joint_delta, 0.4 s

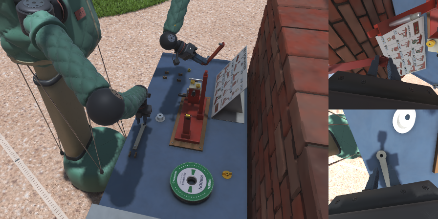R joints 82 42 -134 126 51 -57 -171, 465 -180 62, 0 0 -100, 100 -1 0, 25. L joints 104 23 -127 122 26 -82 -3, 750 22 365, 86 7 -51, -45 57 -68, 23. Torso joints 862. Base. Camera 800 -1126 1131, -15 70 -70, 98 22 0

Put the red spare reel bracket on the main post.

R497499500497498501500500 L516458494489480478357477 T503 B500500500
